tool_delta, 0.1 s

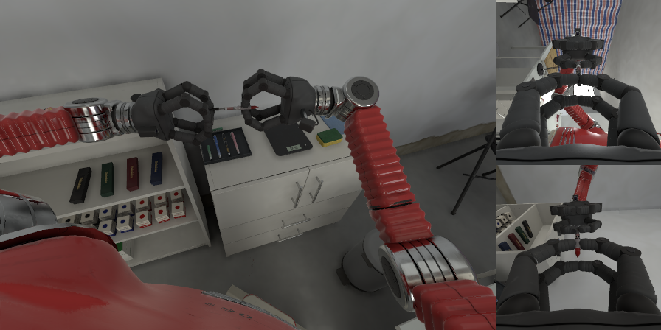R -16 265 384, -100 0 -4, 0 -100 1, 2, tips 18 -9 130, 18 9 131, -18 6 129, -18 -6 129. L -65 267 347, 100 -2 4, -2 -100 -2, 1, tips 18 9 130, 18 -8 131, -18 -6 130, -18 6 130. Camera 1490, 0 77 64, 100 0 0

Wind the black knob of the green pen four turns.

R500500500500500500498t500508495i500487492m500491494r500509494 L501500500500500500501t500500500i500499500m500499500r500501500
